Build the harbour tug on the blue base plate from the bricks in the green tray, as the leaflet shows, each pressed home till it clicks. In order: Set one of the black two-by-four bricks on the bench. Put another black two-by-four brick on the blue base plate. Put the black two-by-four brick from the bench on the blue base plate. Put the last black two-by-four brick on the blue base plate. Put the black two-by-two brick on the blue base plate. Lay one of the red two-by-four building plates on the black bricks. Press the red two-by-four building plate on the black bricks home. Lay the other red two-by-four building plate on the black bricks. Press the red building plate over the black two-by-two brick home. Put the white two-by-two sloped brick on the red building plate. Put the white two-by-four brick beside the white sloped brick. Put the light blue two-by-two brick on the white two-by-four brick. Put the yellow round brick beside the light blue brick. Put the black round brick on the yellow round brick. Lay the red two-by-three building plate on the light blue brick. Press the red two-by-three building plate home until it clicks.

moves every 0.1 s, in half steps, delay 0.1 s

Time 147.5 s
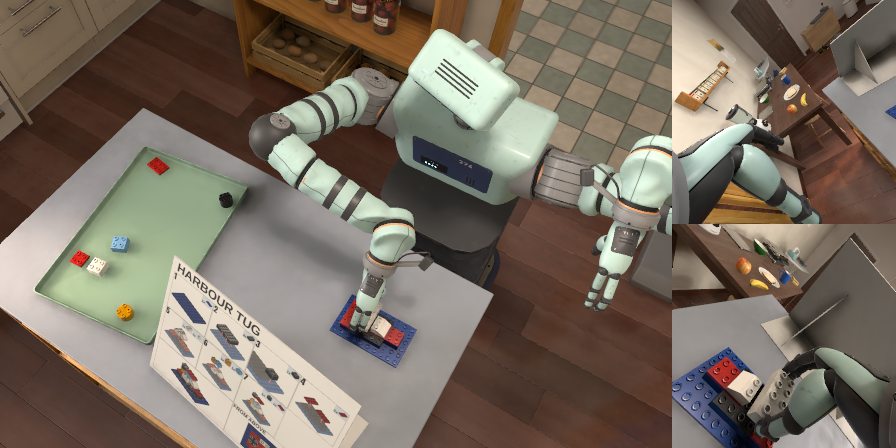C559 R518781363499600500449500414059t512503605i518574605m504574605e472720429 L606717353500600500528500596080t513510603i518411604m503410605e672717377

hold
hold
R500510504502500502500t502522498i500486499m500491499
R498522504t502529496i499482498m500489498
R498524502502500500500t503530496
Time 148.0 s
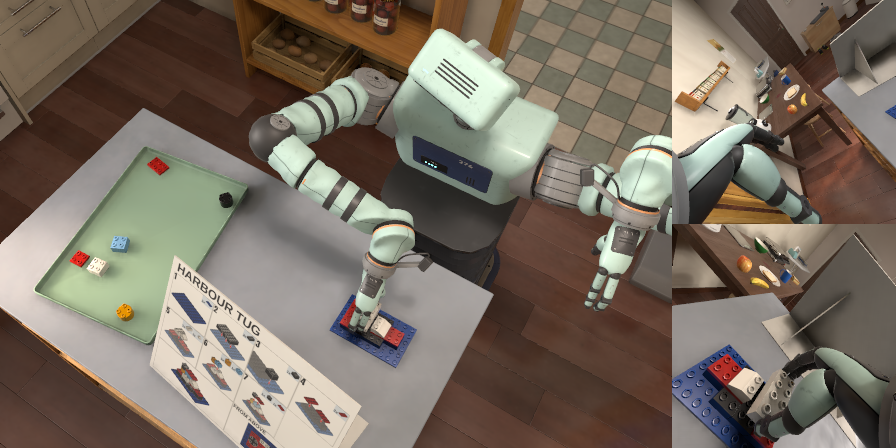C559 R518783364499600501449500414058t512503605i518574605m504574605e472721428 L606717353500600500528500596080t513510603i518411604m503410605e672717377

R498518502502500500500t502531496i499481499m500488499
R502508502
R504502502
R504498502
R502498502
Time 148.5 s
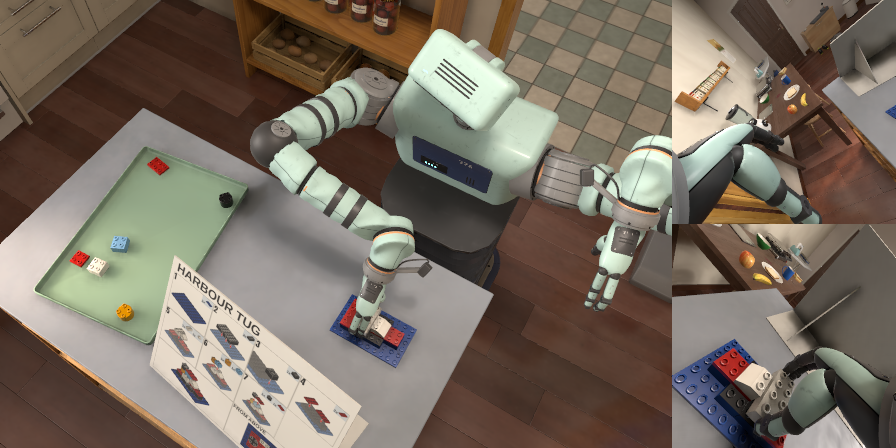C559 R518787364499600502448501414058t513503605i517574606m504574605e472723427 L606717353500600500528500596080t513510603i518411604m503410605e672717377

R500500502
R500504502
R500504502
R498504502
hold
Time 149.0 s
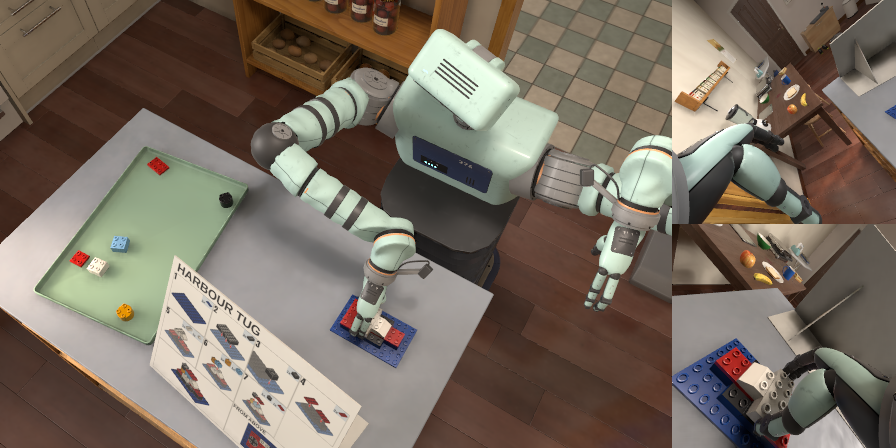C559 R518788363499600502449501414058t513503605i517574606m504574605e473724426 L606717353500600500528500596080t513510603i518411604m503410605e672717377

hold
R498500504500500498500
R498500504498498496500
R498502504
R500502504
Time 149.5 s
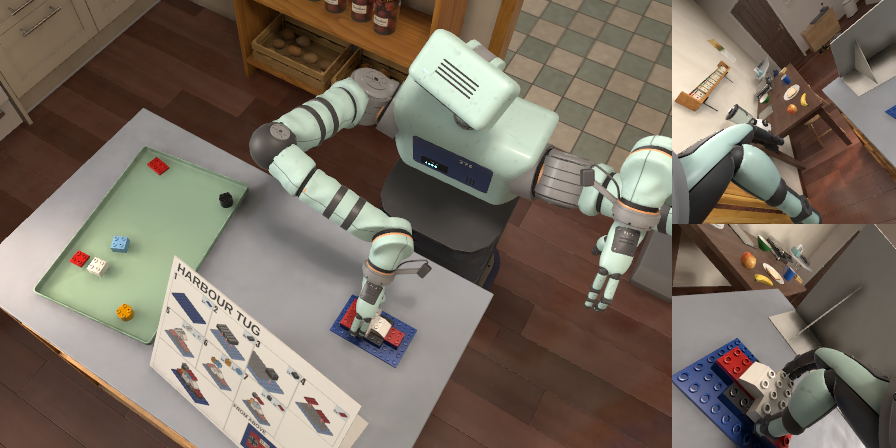C559 R518789363500600501449501414058t513503605i517574606m504574605e472725427 L606717353500600500528500596080t513510603i518411604m503410605e672717377

R500504502
R500510502
R500516504
R500522502
R498526502
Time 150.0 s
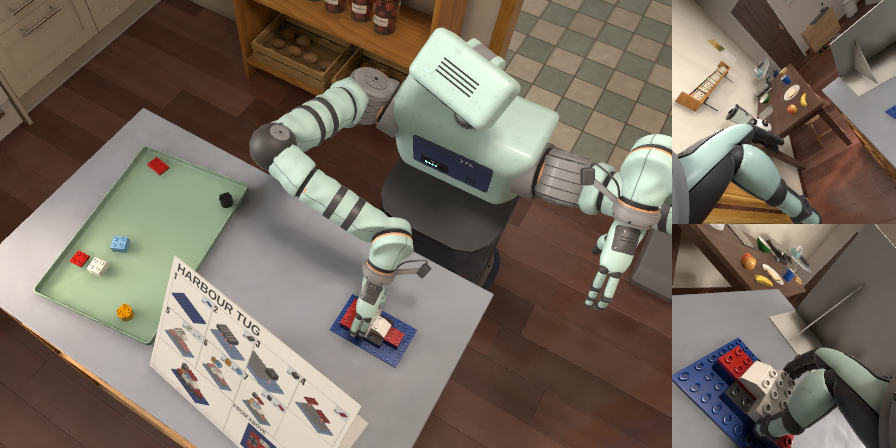C559 R518790363500600500449500414058t512503605i517574606m504574605e471726426 L606717353500600500528500596080t513510603i518411604m503410605e672717378

R498524504
hold
hold
hold
hold
R498514502t502523498i500486499m500492499
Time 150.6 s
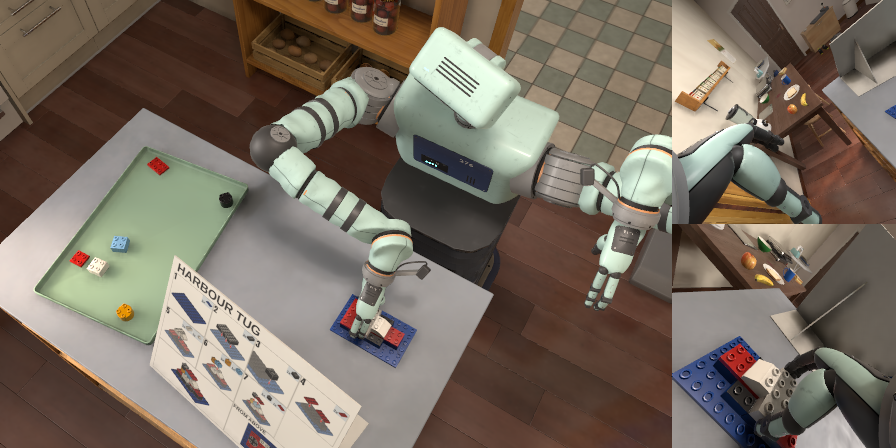C559 R518791363500600500449500414058t512503605i517574606m503574605e471727426 L606717353500600500528500596080t513510603i518411604m503410605e671717377

R498508502t500508500i500495500m500497500
R498502504t500499500i500501500m500501500
R500498504t500499500i500502500
Rt500499500i500502500m500502500
R500496504t500499500i500502500m500503500
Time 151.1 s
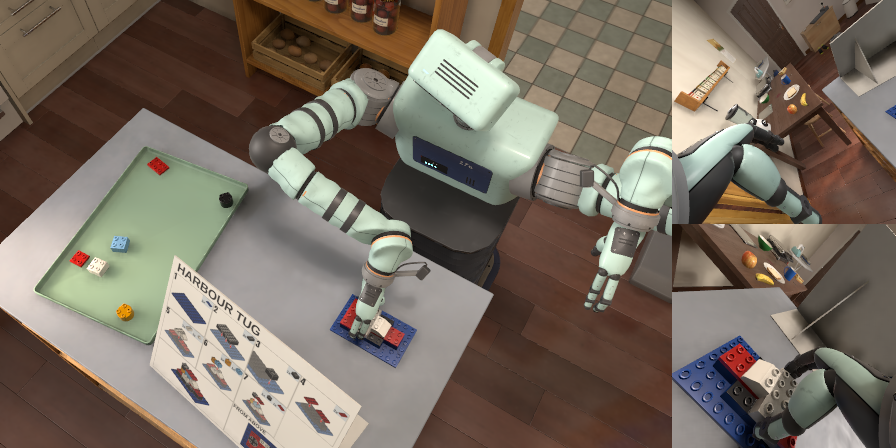C559 R518791363500600501449501414062t512501604i517575606m503575605e471726426 L605717352500600500528500596080t513510603i518411604m503410605e671718377

Rt500496500i500505500m500507500
Ri500505500
R500490502i501504500m500504500
R498484502m500501500
R498474504t501500500
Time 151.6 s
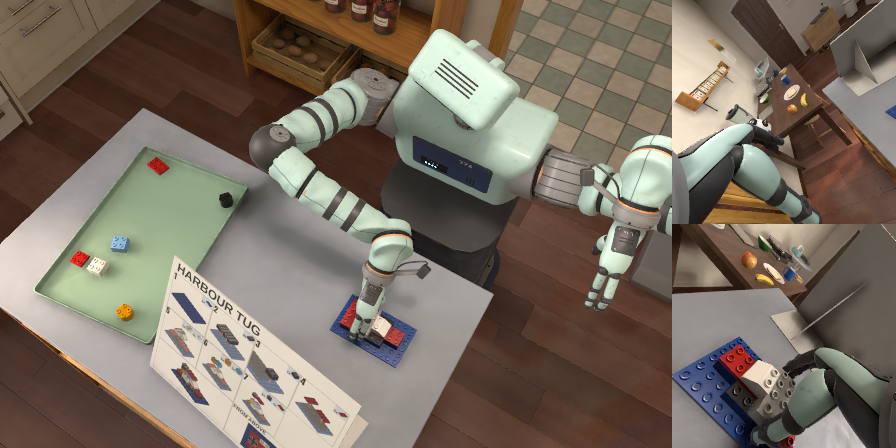C559 R518790363500600501449501414072t512497604i517581606m503582605e471726426 L606717353500600500528500596080t513510603i518411604m503410605e672717377

R500466504
R500464502
R500466502
R498470502
R498474502
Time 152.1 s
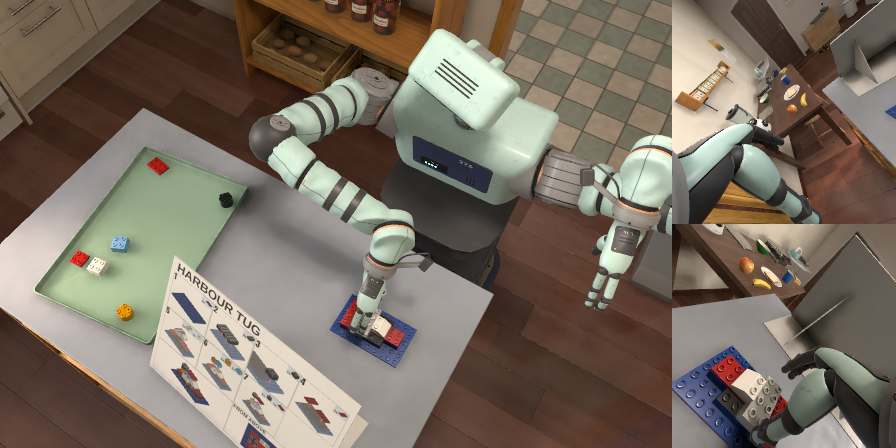C559 R518781364500600501449501414072t513497604i518581606m503582605e472721428 L606717353500600500528500596080t513510603i518411604m503410605e672717377

R500484502
R500492502
hold
hold
R479498512500504500500t500504500i500498500m500497500
R456498521500510500500t500509500i500493500m500491500
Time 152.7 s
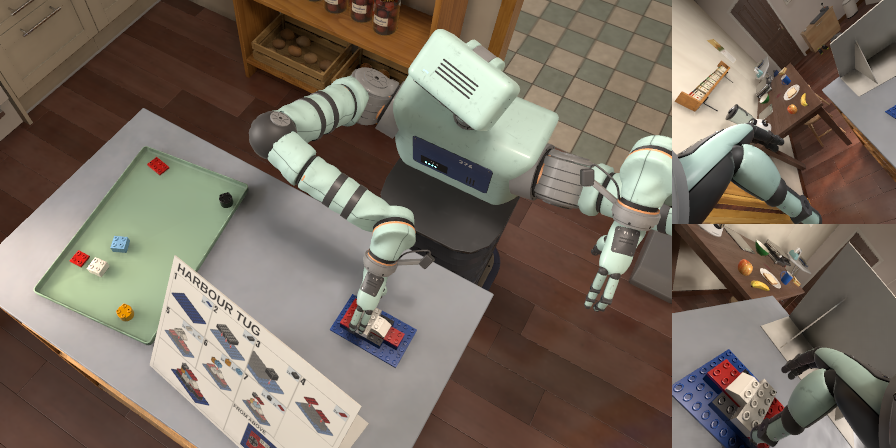C559 R518779363500600501449501414072t513497604i518581606m503582605e472719429 L606717353500600500528500596080t513510603i518411604m503410605e672717377

R435498530500516500500t500513500i500489500m500488500
R418498538500520500500t500512500i500489500m500488500
R406498543500522500500t500505500i500491500m500495500
R401496546500522500500t500504500i500496500m500496500
R401496546502524500500t500503500m500499500
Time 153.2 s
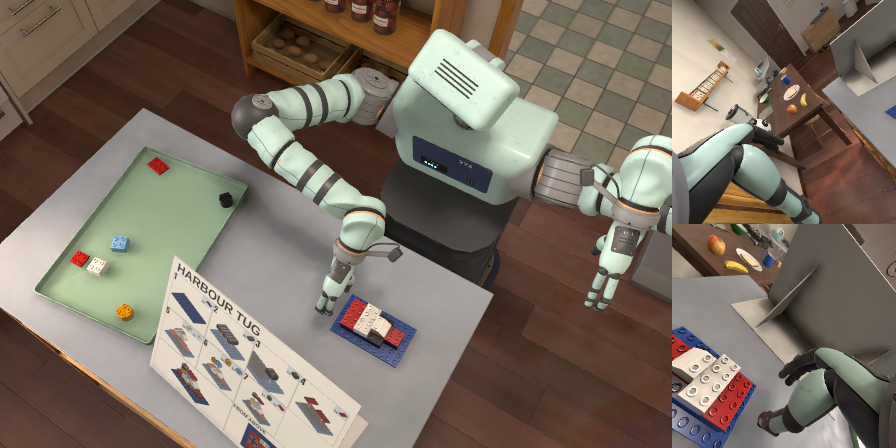C559 R500779371501600500437501422046t513510604i518569606m503569605e462719441 L606717353500600500528500596080t513510603i518411604m503410605e672717377

R401498546502524502500t500510499i500495499m500496499
R398498544500524502500t500501500i500498500m500499500
R398498544500524502500i500500499
R401498546500524502500i500502500
R401498546500524500500
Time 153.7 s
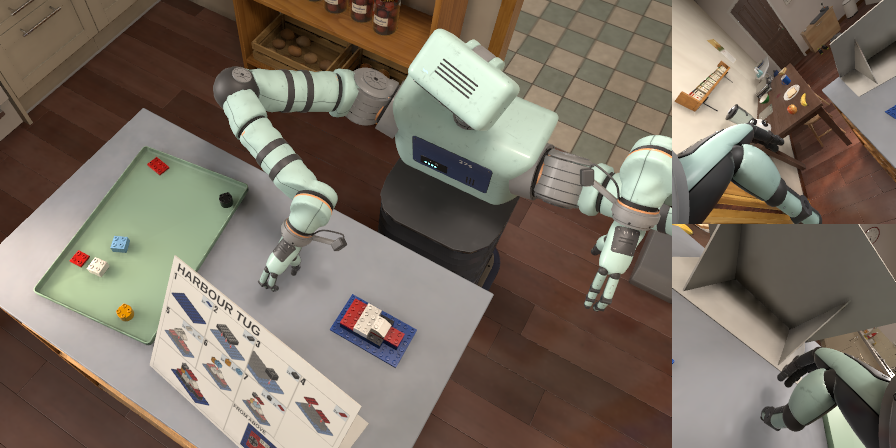C559 R472779383501600500421501438039t513514604i518565605m503566605e451721461 L606717353500600500528500596080t513510603i518411604m503410605e672718378

R400496544500524500500
R400498544502524502500
R400498544500524502500
R402498544500524502500
R402496542500524502500
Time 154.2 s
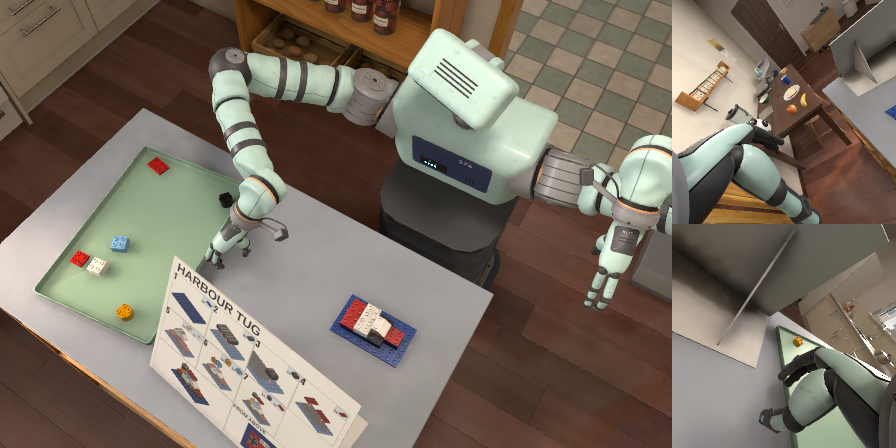C559 R444779395501600500409501458042t513512604i518566605m503567605e447724477 L605717353500600500528500596080t513510603i518411604m503410605e672718378

R400496540500522502500
R397498534500522502500
R397498530500524502500
R396496526500524502500e499502490
R398496522500524502500
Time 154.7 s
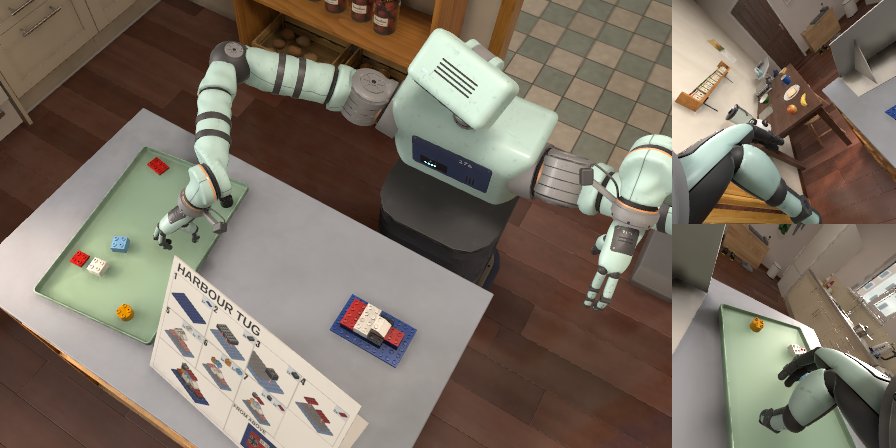C559 R416779405501600501402501479042t513512604i518566605m503567605e446727484 L605717353500600500528500596080t513510603i518411604m503410605e672718378

R400496520498524502500
R402500520498522502500
R411504516500520502500
R425512515500518504500
R449524510498514504500
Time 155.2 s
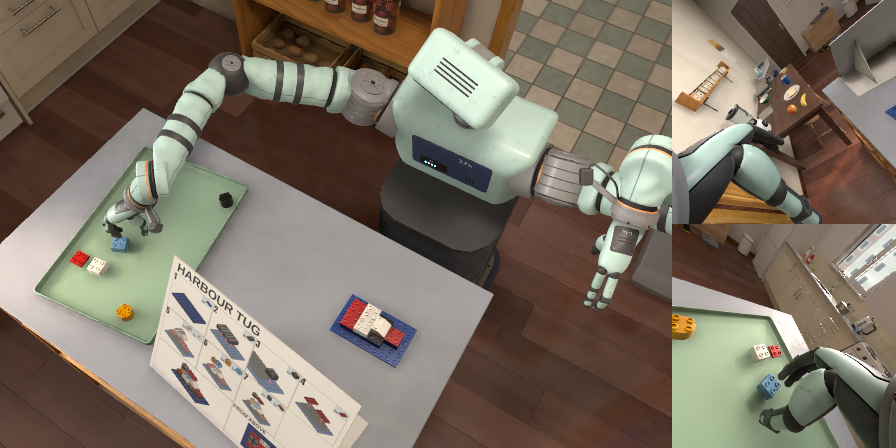C559 R388780410502600501400502500042t513512604i518566605m503567605e445730477 L605717353500600500528500596080t513510603i518411604m503410605e672717378

R468530506498510502500
R484528502500506502500
R496522500500502502500
R500510502
hold
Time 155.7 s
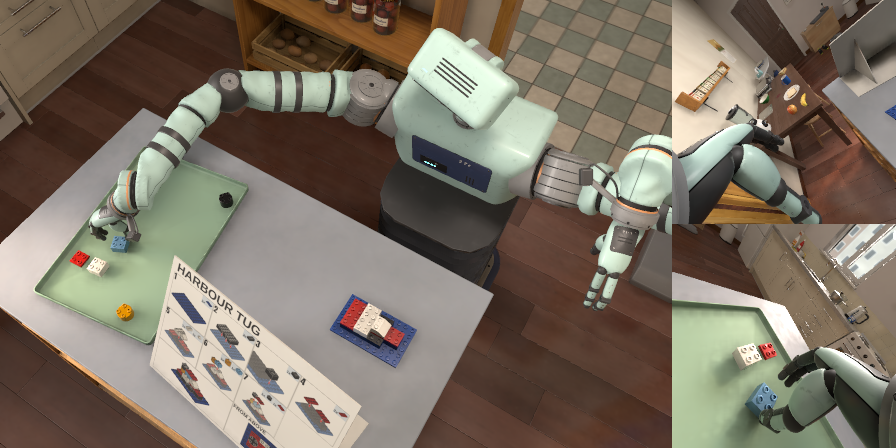C559 R379787412501600501400500509042t513512604i518566605m503567605e445735472 L605717353500600500528500596080t513510603i518411604m503410605e672717378

hold
hold
hold
R504496500
R506496499
hold
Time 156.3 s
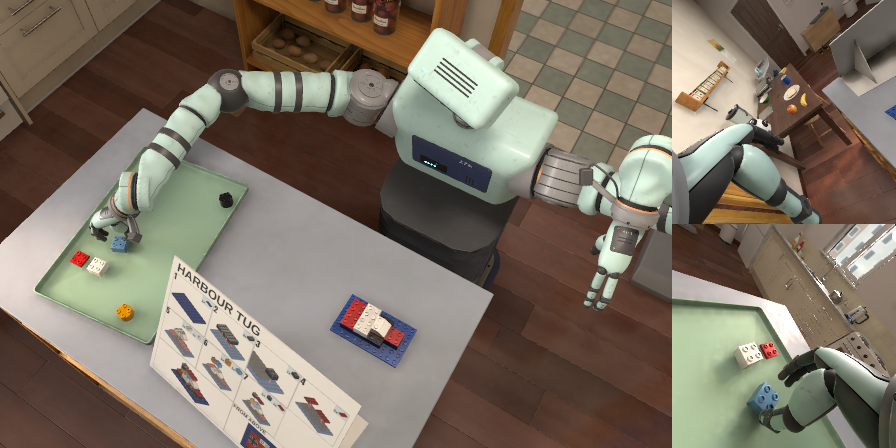C559 R379788411500600500400500509042t513512604i518566605m503567605e445735472 L605717353500600500528500596080t513510603i518411604m503410605e672717378

hold
hold
R498508502
R496518502
R498522502
R500520504498500500500
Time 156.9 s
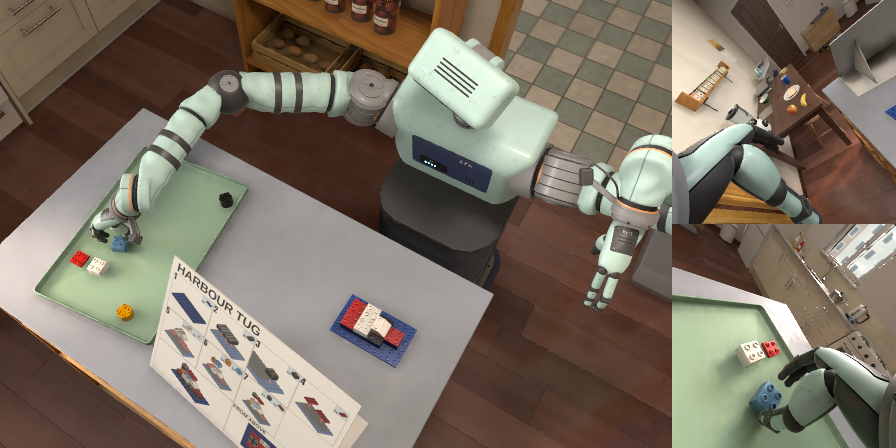C559 R379790411500600500400500509042t513512604i518566605m503567605e445736471 L605717353500600500528500596080t513510603i518411604m503410605e672717378

R500516502
R500510502
R502504502
hold
hold
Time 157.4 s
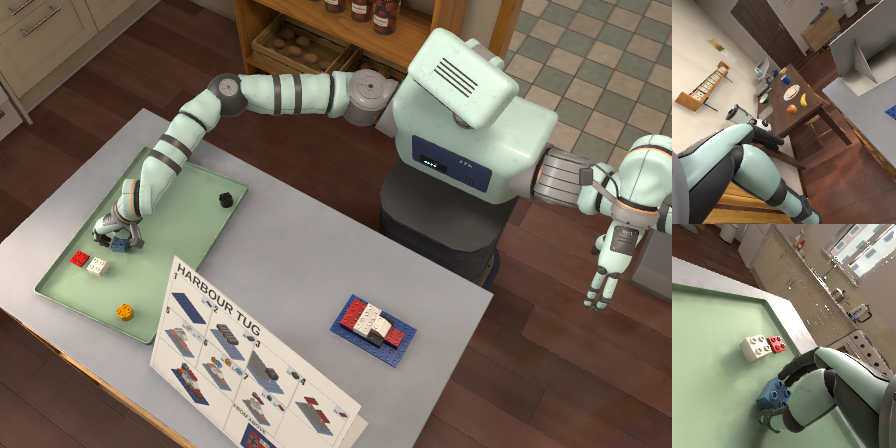C559 R379795412500600500400500509042t513512604i518566605m503567605e444738471 L605717353500600500528500596080t513510603i518411604m503410605e672717378

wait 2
Rt500505500i500495500m500495500
hold
Rt500505500i500495500m500495500
Rt500504500i500495500m500495500
Rt500504500i500496500m500495500
Rt500504500i500496500m500495500
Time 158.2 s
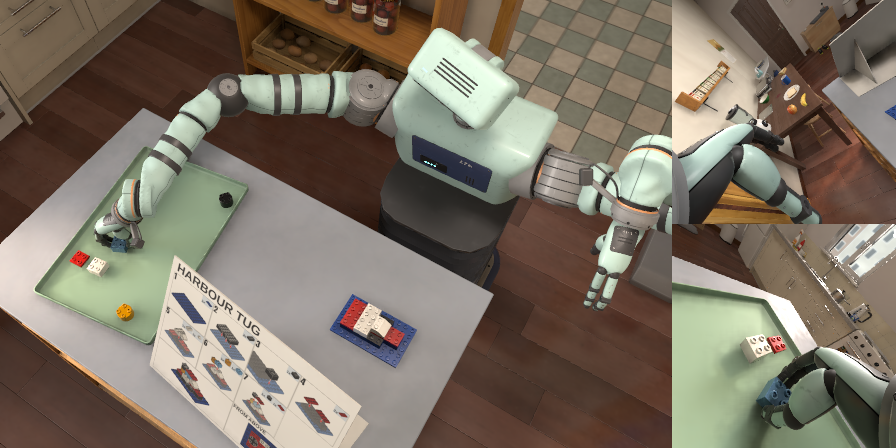C559 R379795412500600500400500509031t513517605i518561605m503561605e444738471 L605717353500600500528500596080t513510603i518411604m503410605e672717378

Rt500501500i500499500m500499500
Rt500506498i500497499m500499499
Rt501512497i500494498m500498498
Rt501515496i500492498m500496498
R502492502t501513497
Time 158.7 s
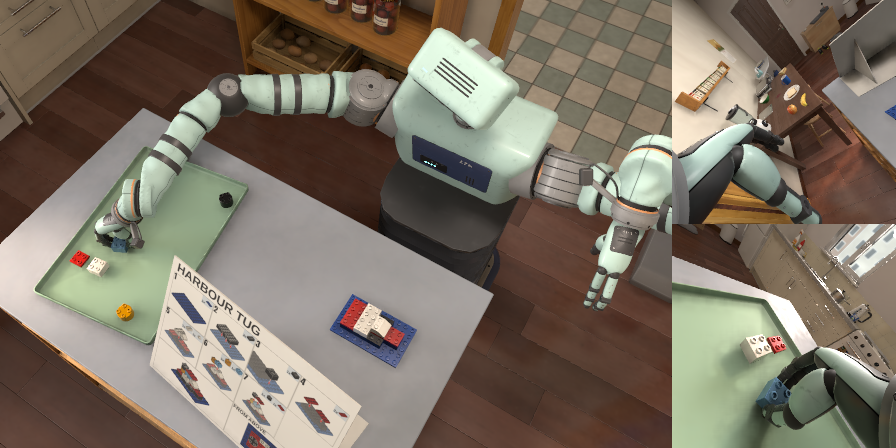C559 R379795412500600500400500509028t513519604i518559605m503559605e444738471 L605717353500600500528500596080t513510603i518411604m503410605e672717378

R502484502i499492498m500495499
R502470502i499491498
R502458502
R512442499500496502500e504474504
R528426497500490502500
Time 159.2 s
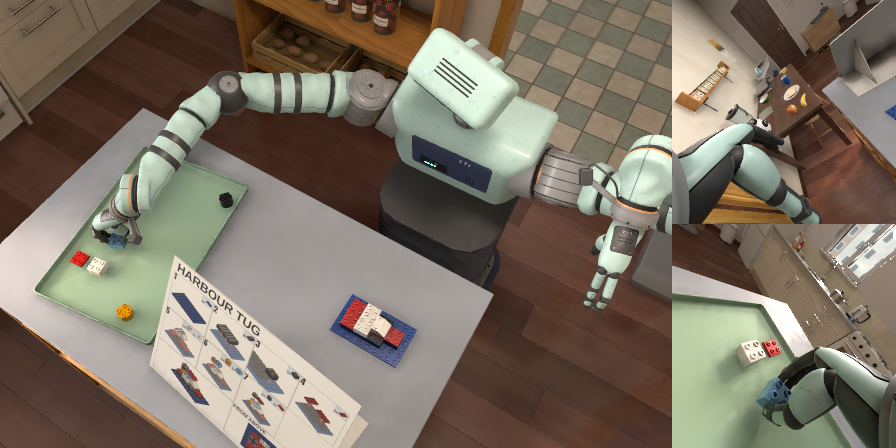C559 R379789412500600500400500509027t513519604i517559605m503559605e444736472 L605717353500600500528500596080t513510603i518411604m503410605e672717378

R553430492500484500500
R581454487502480498500
R599478482502478498500
R606490480500476500500
R608496479500476500500
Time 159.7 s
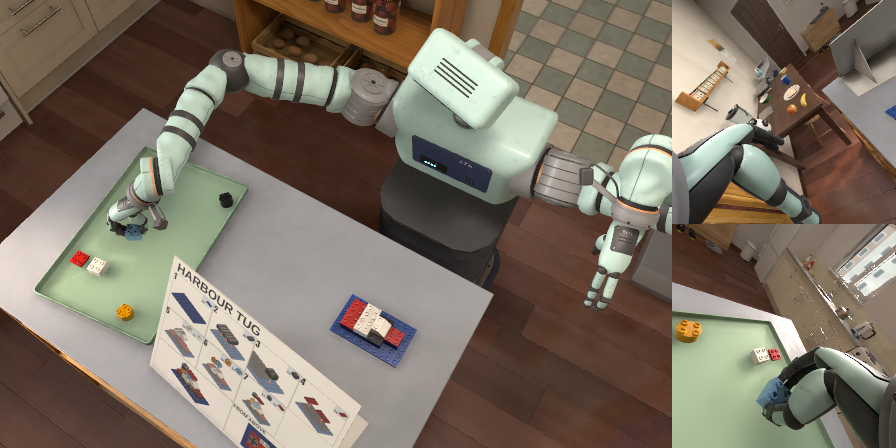C559 R395776408499600500400499493027t513519604i517559605m503559605e446728481 L605717353500600500528500596080t513510603i518411604m503410605e672717378

R608498479502478498500
R608500477502478496500
R608500475500476498500e505484491
R605498472500476498500e504486481
R605498466502476498500e502490468
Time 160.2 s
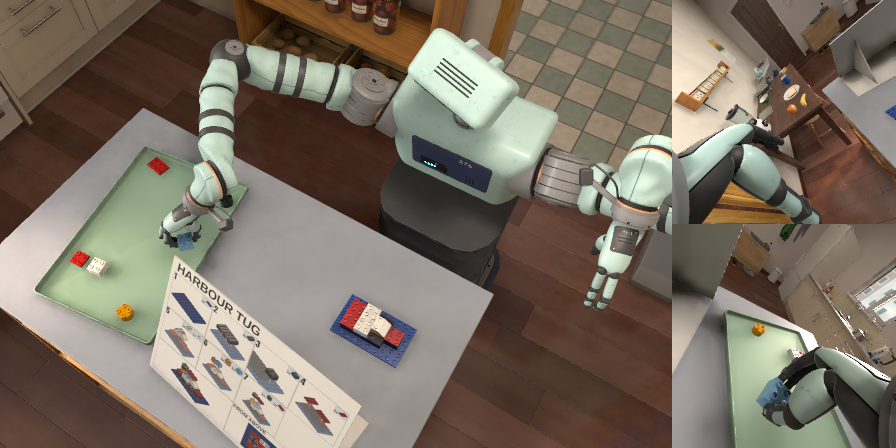C559 R424776402499600500404499472027t513519604i517559605m503559605e447725484 L605717353500600500528500596080t513510603i518411604m503410605e672717378

R602498462502476498500
R602498460500478498500
R602500458500478498500
R600498458500476498500
R600496460500476498500t500512497
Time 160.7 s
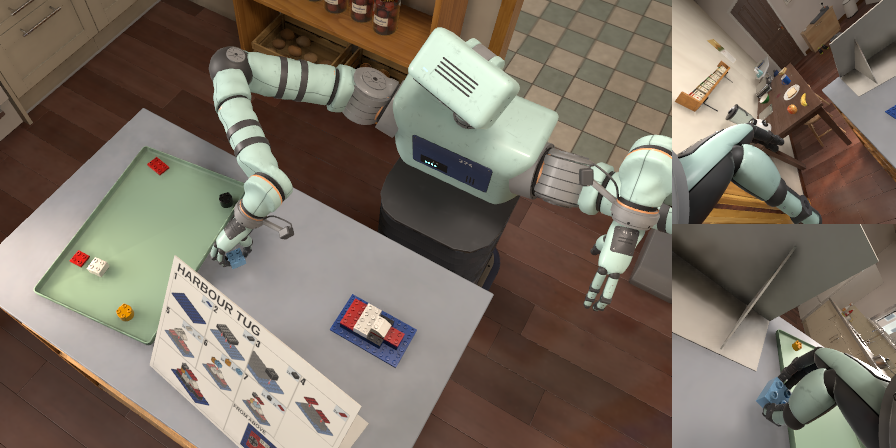C559 R452776392499600500412499452027t513519604i517559605m503559605e448722474 L605717353500600500528500596080t513510603i518411604m503410605e672717378

R600498462500478498500
R600498460500478500500
R598496460500476500500e528488430
R598498460500476498500e532488432
R600498460500478498500
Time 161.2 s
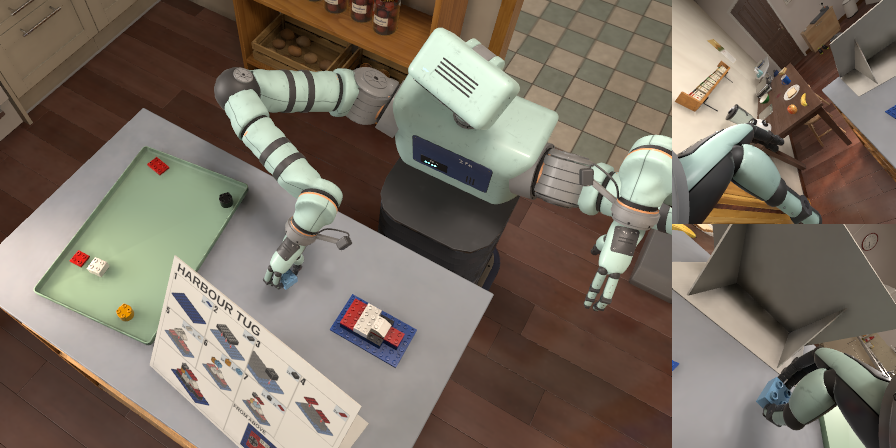C559 R479776380499600501425499434027t513519604i517558605m503559605e454719456 L605717353500600500528500596080t513510603i518411604m503410605e672717378

R598496462500478500500
R594496463498478500500
R589498466498478498500
R577500471500480498500
R564504476500484498500
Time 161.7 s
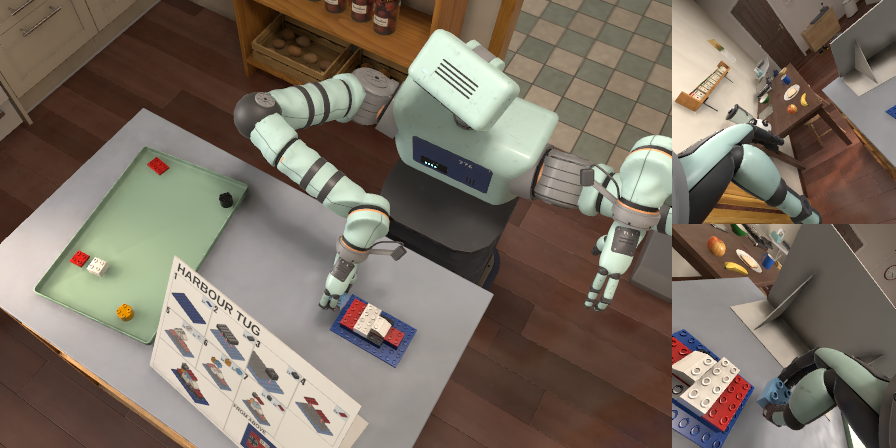C559 R505777369498600501440500420027t513519604i517558605m503559605e465717437 L606717353500600500528500596080t513510603i518411604m503410605e671718377

R550510480498488498500
R535514486498492498500
R520516496
R508512501
R502504502
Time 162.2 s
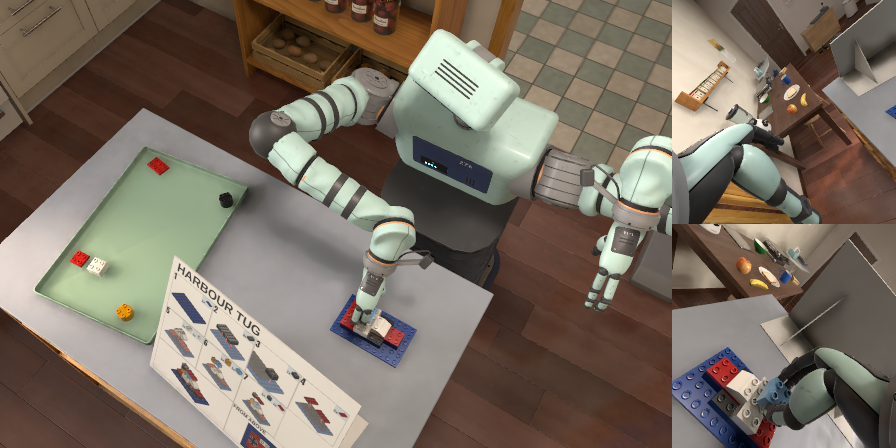C559 R518780364499600501449500414027t513519604i517558605m503559605e472719429 L606717353500600500528500596080t513510603i518411604m503410605e671718377

hold
hold
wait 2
R498498504
R496498504
hold
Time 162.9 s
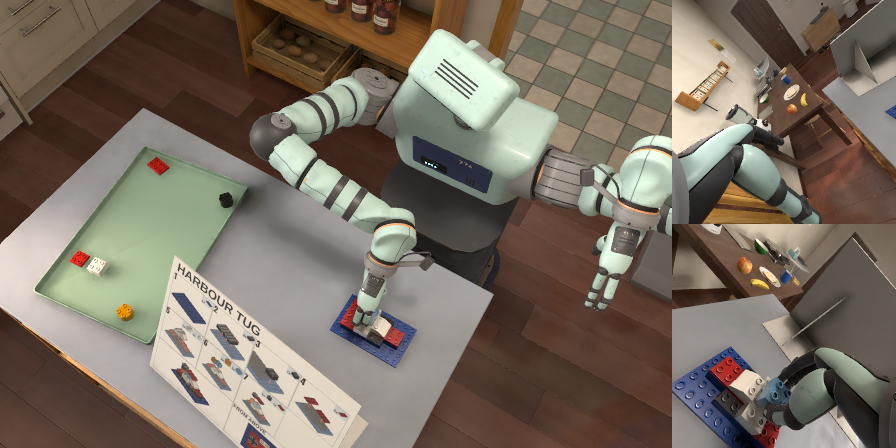C559 R518781364500600500449500414027t513519604i517558605m503559605e472720428 L606717353500600500528500596080t513510603i518411604m503410605e671718377

hold
hold
R498504502t501520495i500487497m500493498
R496510502498500500500t502525492i500484495m500491497
R500508502
R502502502t502526492i499483495m501490497
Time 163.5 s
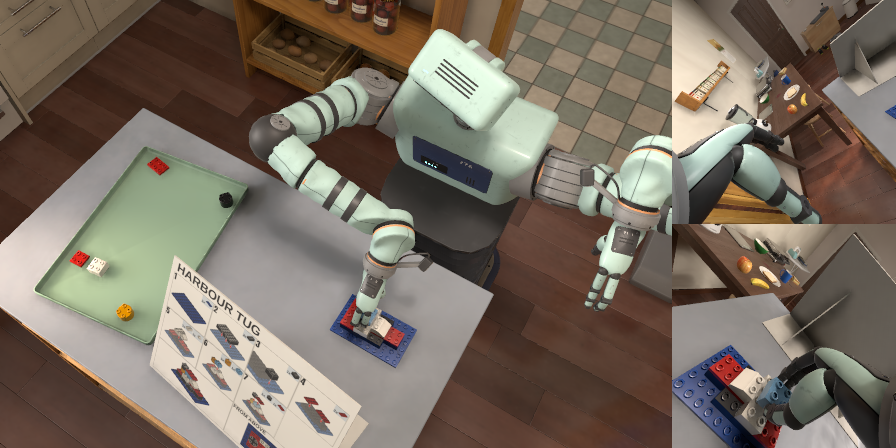C559 R518783364499600500448500414026t512519604i518558605m503559605e472721428 L606717353500600500528500596080t513510603i518411604m503410605e671718377

R502500502
Rt502526491
R500498502
hold
hold
R500496502498500498500
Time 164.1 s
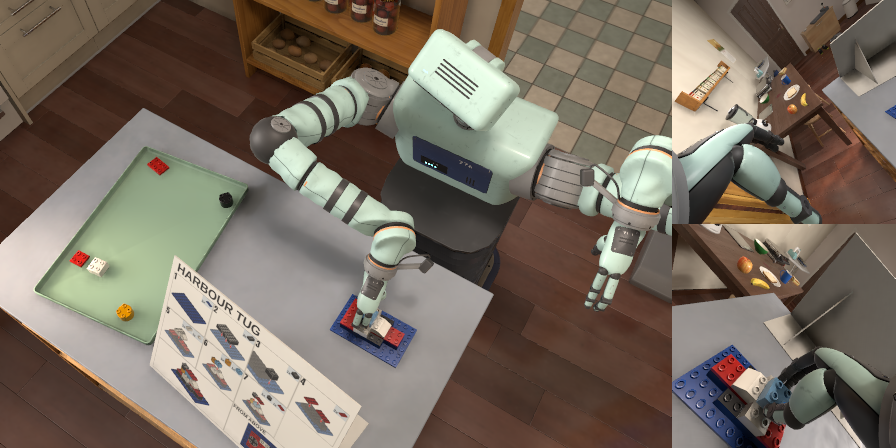C559 R518784363499600500449499414026t512520604i517558605m504558605e472721428 L606717353500600500528500596080t513510603i518411604m503410605e671718377

R500496502498502496500
R498500504
R498502504
R500504502
R500508502
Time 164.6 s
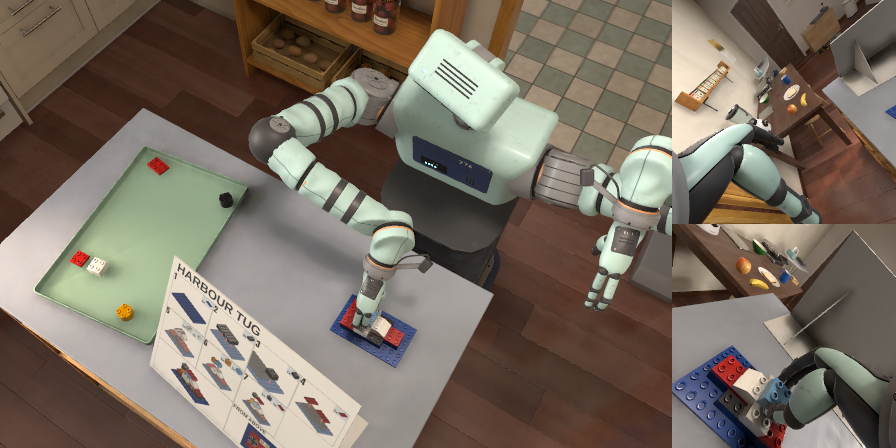C559 R518784363501600499448499415026t512520604i517558605m504558605e472722428 L606717353500600500528500596080t513510603i518411604m503410605e671718377

R498510502
R498514502
R498514502
R500514502
hold
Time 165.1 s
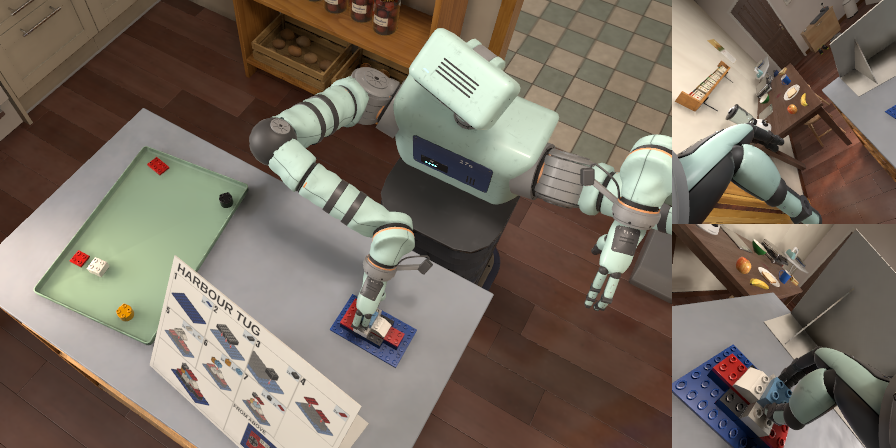C559 R518785363501600498448499415026t512520604i517558605m504558605e472723428 L606717353500600500528500596080t513510603i518411604m503410605e671717377

hold
R498508502t502520494i500487496m500493498
R498504502t501507499i500496499m500498500
R500500502t500499500i500501500m500501500
R500496504t500499500i500502500m500502500
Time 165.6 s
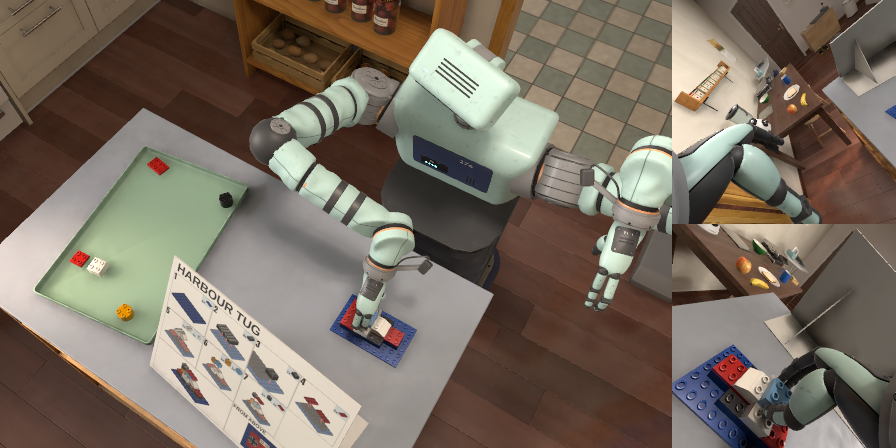C559 R518785363501600498448499415027t512518604i517558605m503558605e472723427 L606717353500600500528500596080t513510603i518411604m503410605e671718377

Rt500499500i500502500m500502500
R500494504t500499500i500502500m500502500
R500488504t500495500i500505500m500505500
R500482504i500505500m500505500
R498474502t501496500
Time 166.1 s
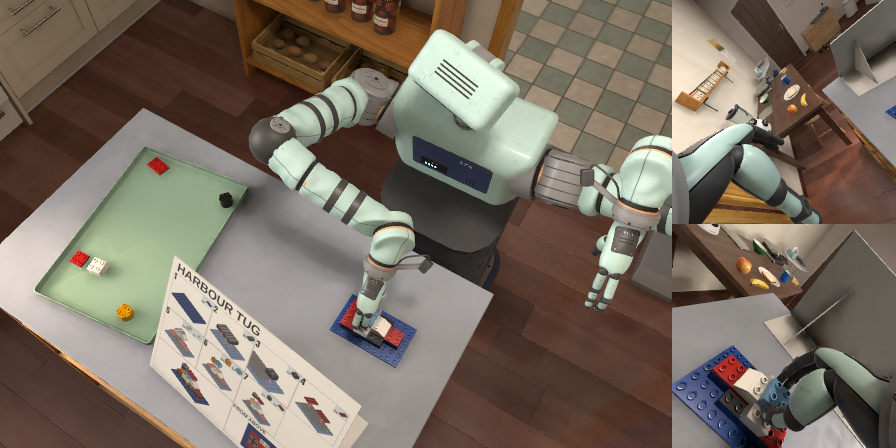C559 R519784363501600499448499415035t512515604i517563605m503563605e472722428 L606717353500600500528500596080t513510603i518411604m503410605e671718377

R496468502t501499500i501502500
R487468510
R472470515
R449478526500502500500
R428488537500506500500
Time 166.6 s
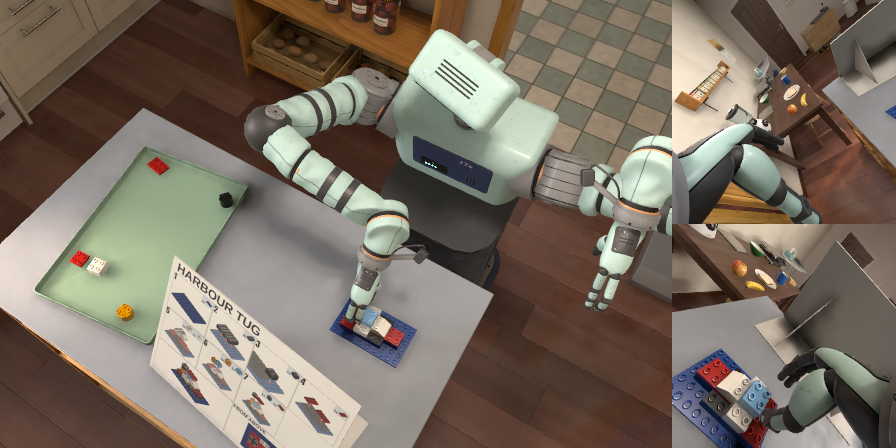C559 R514776365501600498448499415040t513513604i518565605m503565605e469718432 L606717353500600500528500596080t513510603i518411604m503410605e671718377

R414494542500506500500
R409496545500506500500
R407498545500508500500
R409498545502508502500
R409498545502506502500
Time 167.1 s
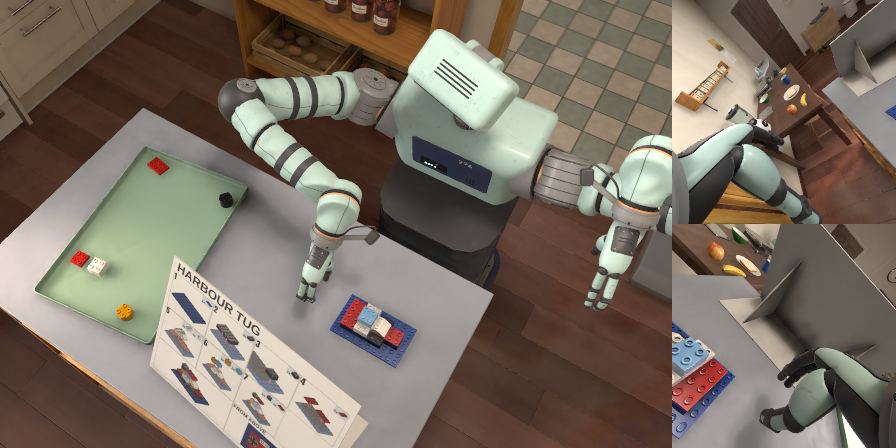C559 R490776376501600498442499418040t513513604i518565605m503566605e455720451 L605717353500600500528500596080t513510603i518411604m503410605e672718377

R409498545502506500500
R407498545502508500500
R407498545500508502500
R409498545500508502500
R409498545500506500500
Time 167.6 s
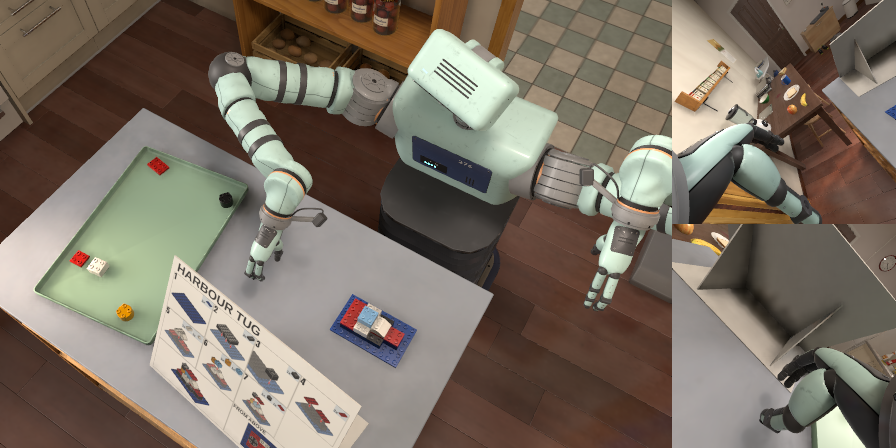C559 R464776388501600499437499422040t513513604i518565605m503566605e447725473 L605717353500600500528500596080t513510603i518411604m503410605e672718377

R406498539500506500500
R405496531500508502500
R403496513502508502500
R401498495502508502500
R403498481500506502500
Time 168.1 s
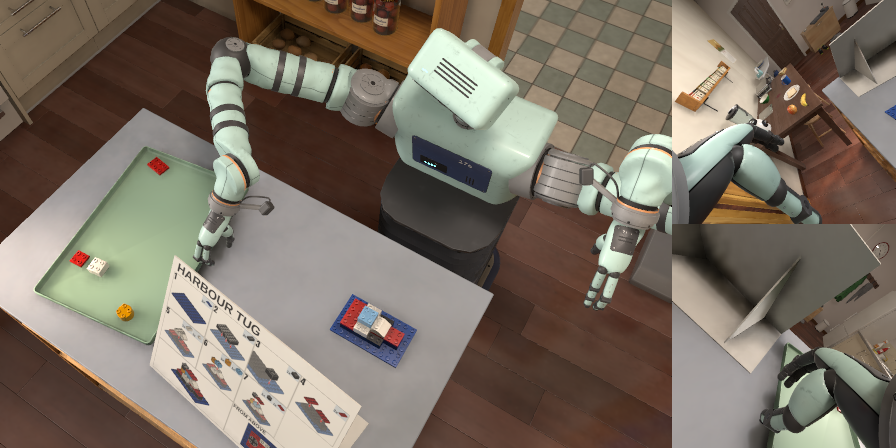C559 R437776395501600500432500426040t513513604i518565605m503566605e446728488 L605717353500600500528500596080t513510603i518411604m503410605e672718377

R406498471498506502500e495508460
R405498465498508500500e496508448
R407496462500508502500e497514440
R409496460500508502500e500516430
R412496456498506502500
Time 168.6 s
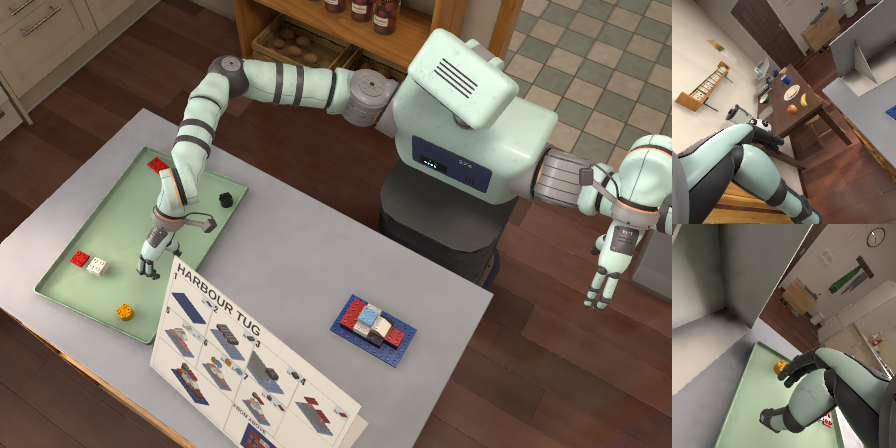C559 R411776387501600500428501431040t513513604i518566605m503566605e445730477 L605717353500600500528500596080t513510603i518411604m503410605e672717378

R420496449498506504500
R429500442498506504500
R447516446498506502500
R467532456500506502500
R483540474500506504500
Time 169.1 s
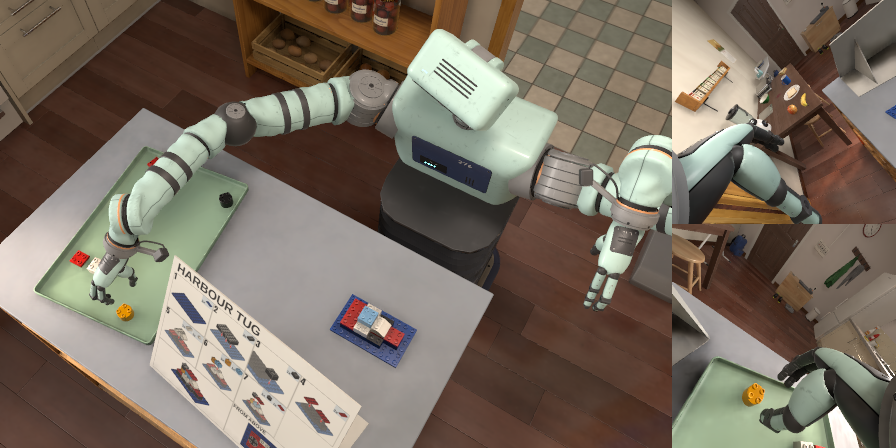C559 R391779373502600500424501435040t513513604i518566605m503566605e449738452 L605717353500600500528500596080t513510603i518411604m503410605e672718378

R496540486
R502532496498502502500
R502522500
R504510502
R504502502
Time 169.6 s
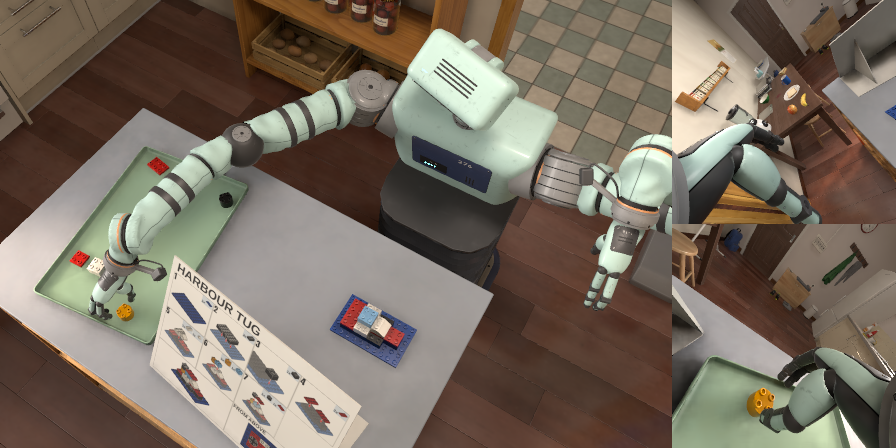C559 R389788370500600500423500437040t513513604i518566605m503566605e453744443 L605717353500600500528500596080t513510603i518411604m503410605e672718378

hold
hold
hold
hold
R507496505
R509496505
